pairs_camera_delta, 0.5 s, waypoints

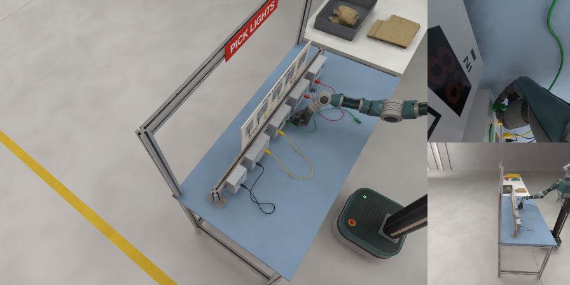R 424 -124 1582, -95 28 13, 28 62 73, 0, tips 7 42 121, 16 62 127, 6 45 63, -10 43 56, -22 42 51. Base. Camera 2252, -9 -50 -86

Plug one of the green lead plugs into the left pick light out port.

position x=+2 y=+4 z=-3 rotation rx=+3.3 ry=-3.9 rz=+2.3 grip=+1 thumb thumb_x=+10 thumb_y=+22 thumb_z=-10 index index_x=+5 index_y=-32 index_z=-15 middle middle_x=+0 middle_y=+0 middle_z=+0 ring ring_x=+0 ring_y=-1 ring_z=-1 little little_x=+0 little_y=+0 little_z=+0 | base forward=+0 left=+0 turn_left=+0.0
